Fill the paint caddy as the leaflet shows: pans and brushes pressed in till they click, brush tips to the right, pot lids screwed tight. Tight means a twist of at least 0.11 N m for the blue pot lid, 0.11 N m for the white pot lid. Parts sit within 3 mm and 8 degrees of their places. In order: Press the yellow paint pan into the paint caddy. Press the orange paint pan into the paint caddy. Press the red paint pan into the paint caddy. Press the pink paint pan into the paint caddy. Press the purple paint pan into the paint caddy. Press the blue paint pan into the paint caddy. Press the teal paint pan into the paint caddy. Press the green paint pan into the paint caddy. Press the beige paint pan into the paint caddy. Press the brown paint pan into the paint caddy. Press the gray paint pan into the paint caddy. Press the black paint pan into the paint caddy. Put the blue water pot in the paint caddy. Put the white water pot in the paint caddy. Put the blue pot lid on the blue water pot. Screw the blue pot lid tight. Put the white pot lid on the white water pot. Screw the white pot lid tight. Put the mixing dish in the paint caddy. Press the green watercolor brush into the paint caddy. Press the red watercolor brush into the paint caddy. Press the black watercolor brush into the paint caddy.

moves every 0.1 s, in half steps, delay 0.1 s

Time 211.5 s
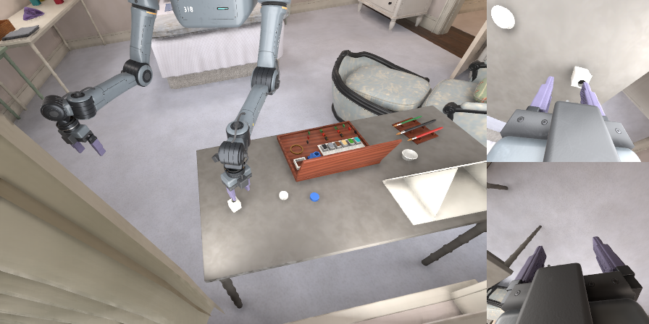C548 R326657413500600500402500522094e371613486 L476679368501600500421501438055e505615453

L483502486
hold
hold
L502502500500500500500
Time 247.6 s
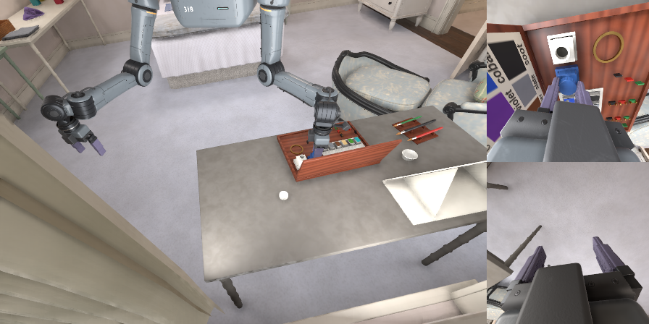C548 R326657413500600500402500522094e371613486 L557681414500600500512500599034e514625486

hold
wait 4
L500500498500546500500
L500500498500586500500
L500500498500564500500
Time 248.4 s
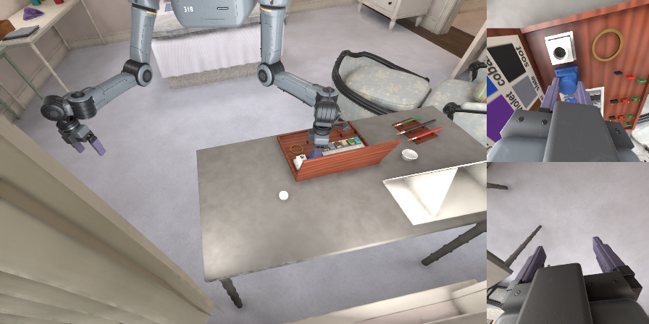C548 R326657413500600500402500522094e371613486 L557681414500600500525500597033e514625485

hold
hold
L500502500500502500514
L500502500500502500510
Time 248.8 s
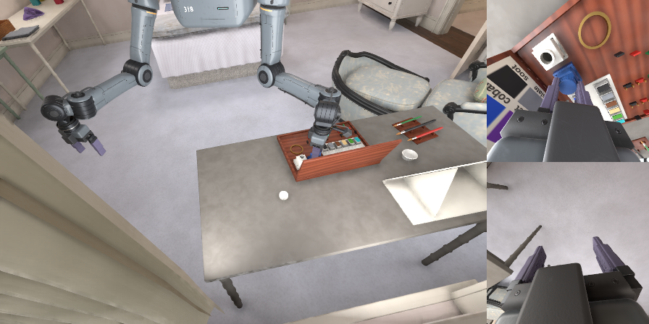C548 R326657413500600500403500522094e371613486 L557681414500600500550500586033e514625483

hold
hold
hold
L500500500
L500500500500492500500
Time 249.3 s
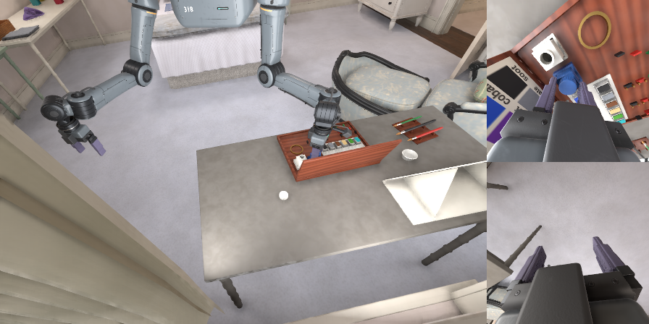C548 R326657413500600500403500522094e371613486 L557681414500600500551500586043e514625483

L500500500500454500500
L500500500500414500500
L500500500500396500500
L500500500500390500500
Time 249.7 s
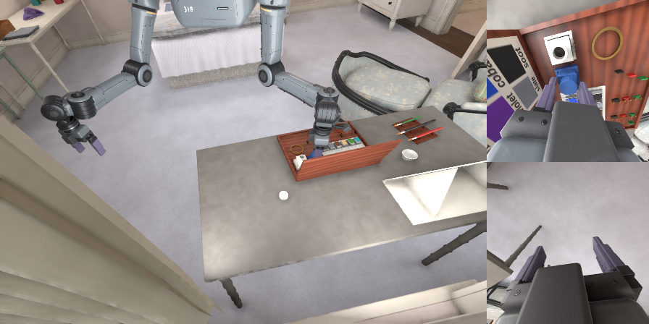C548 R326657413500600500402500522094e371613486 L557681414500600500509500600043e514625486

L500500500500390500500
L500500500500392500500
L500500500498392500500
L500498502498400500500
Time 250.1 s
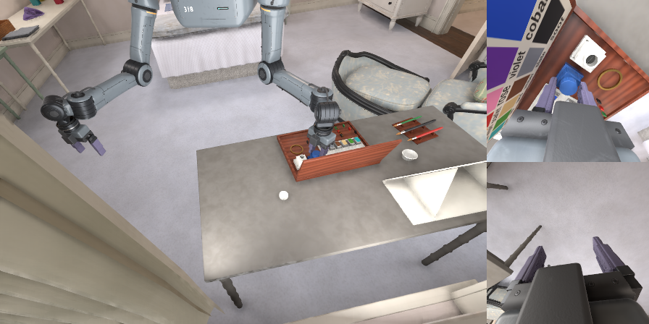C548 R326657413500600500403500522094e371613486 L557681414500600500431500573043e514625490

L498484502500440500500
L494472499500480500500
L476468489500498498500
L454472484498504498500
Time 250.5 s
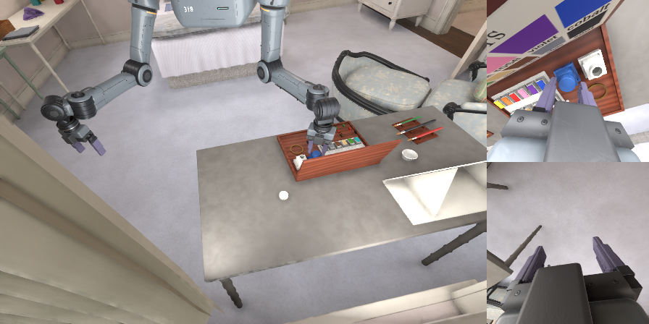C548 R326657413500600500402500522094e371613486 L556677414500600499409500542043e513625493

L430484473495506497500
L409496464493506496500
L404502459492508498500
L406504453492508500500
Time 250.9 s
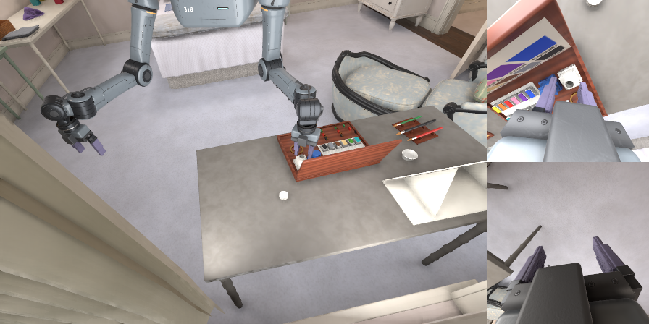C548 R326657413500600500402500522094e371613486 L539674407503600495411505545043e515625496

L413504440497508503500
L423504430505508503500
L436504419508508502500
L449508415508506502500
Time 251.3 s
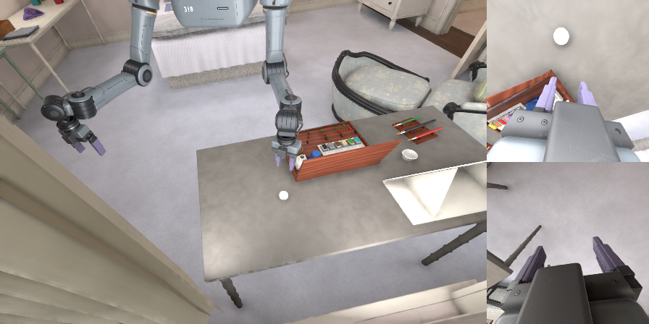C548 R326657413500600500403500522094e371613486 L521675394501600496414503551043e518625488

L463510425507504504500
L473508435
L481506453500502500500
L490504471
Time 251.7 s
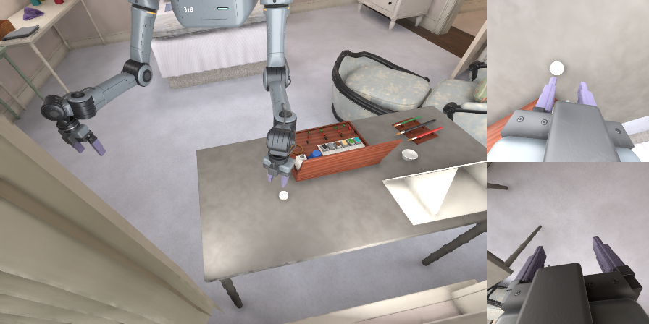C548 R326657413500600500403500522094e371613486 L513677378500600500415500553043e518622469

L496502489
L498500498
hold
hold
hold
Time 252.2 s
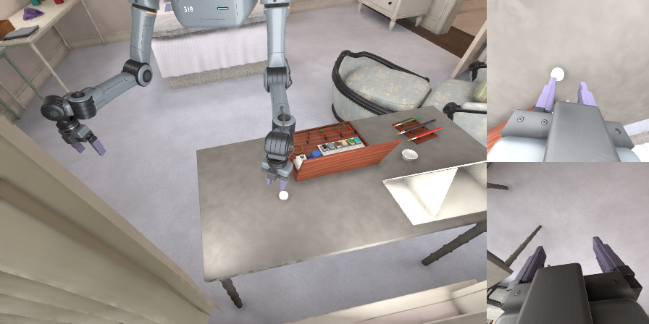C548 R326657413500600500402500522094e371613486 L512677375500600500415500553043e518621465

R500490500e500490500 L500490500e498490498
R500472500e500474500 L500474500e498472498
R500458500e498460500 L500458498e498460498
R500454500e498458500 L498454498e498458500
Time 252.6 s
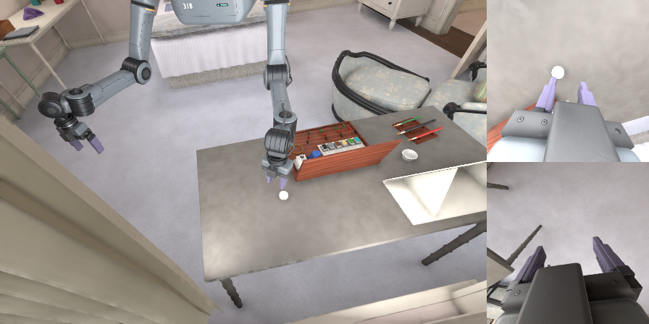C548 R326653413500600500403500522094e371611486 L512673375500600500416500554043e518618465

R500458500e500460500 L500458500e498460500
R500468500e504462499 L500468502e502462500
R500486500e504478499 Le502478500
Re500494498
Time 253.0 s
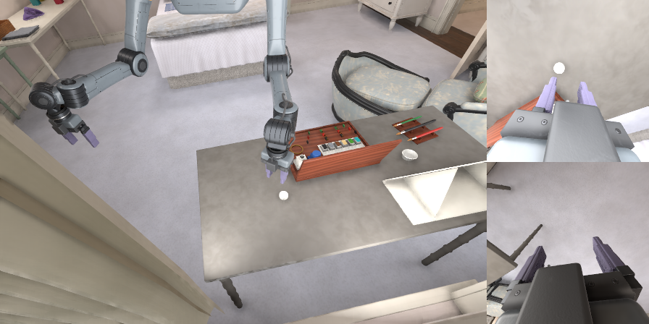C548 R326645413500600500403500522094e371602486 L512665375500600500416500554043e518609465

hold
L500498500
hold
hold
L504512499500496500500
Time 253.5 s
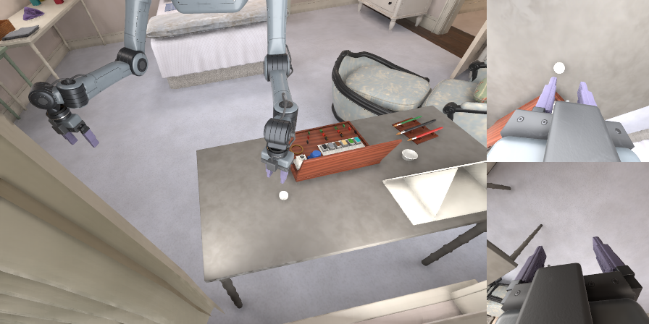C548 R326645413500600500402500522094e371601486 L512665375500600500415500553043e518608465

L510526500500494500500
L518542500500486500500
L525556499500476500504
L525560497500474500500
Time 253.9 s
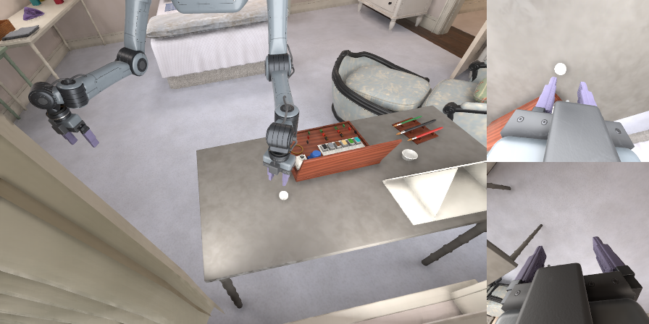C548 R326645413500600500402500522094e371601486 L514671375500600500412500548043e520608464

L521554498500478502500
L516540499500486502500
L513528499498492500500
L507514497
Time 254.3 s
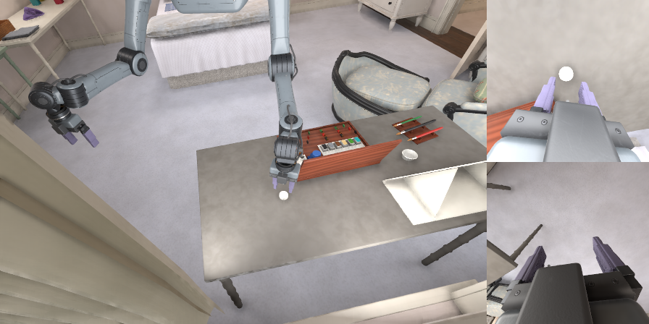C548 R326645413500600500402500522094e371601486 L519683375499600501406499534047e522608462

hold
hold
hold
hold
L498518500
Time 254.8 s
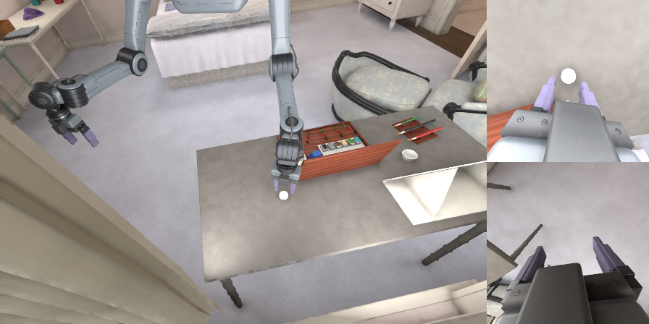C548 R326645413500600500402500522094e371601486 L520684375500600500405500532047e523608462

L496536499
L498540500
L500536500
L502526500
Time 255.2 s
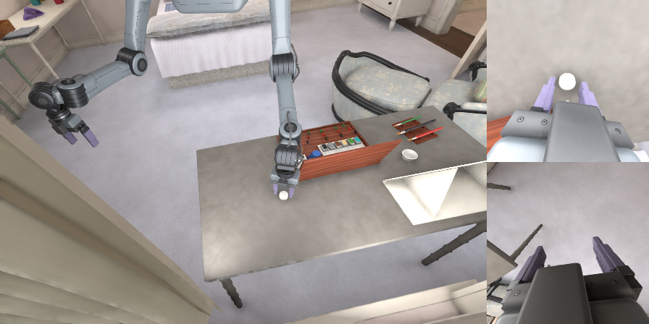C548 R326645413500600500402500522094e371601486 L519692375500600500405500532047e523607460

L500514500500500500480
L500508500
L500504500
hold
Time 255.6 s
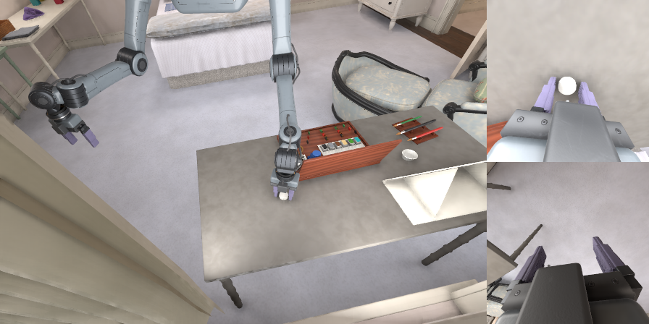C548 R326645413500600500402500522094e371601486 L519695375500600500405500532039e523606458

hold
hold
L500502502500500500492
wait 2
L500488502502498500490
L500470502502496500500
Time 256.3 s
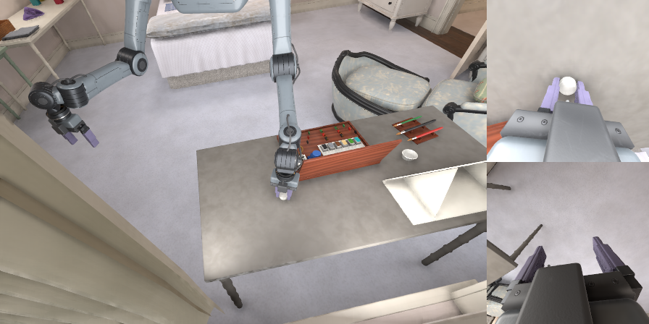C548 R326645413500600500402500522094e371601486 L519695375500600500405500532033e524606458

L500452500500488500500
L500440500500478500500
L501438504500468500500
L500440508500464500500
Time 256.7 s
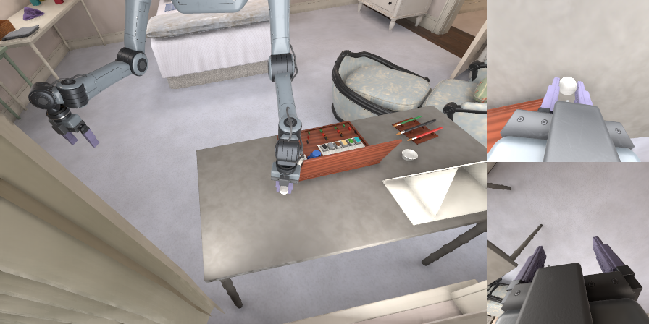C548 R326645413500600500402500522094e371601486 L519683375500600500402500520033e522608462

L501446513500464500500
L501450515500464500500
L502456521500464498500
L503460525500464498500
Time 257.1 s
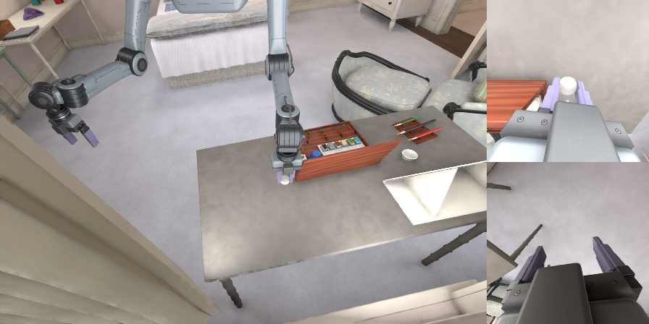C548 R326645413500600500403500522094e371601486 L520671378500600499400500492033e520610468

L504466531500464500500
L505472536502464500500
L507476536502466500500
L511478537500466500500
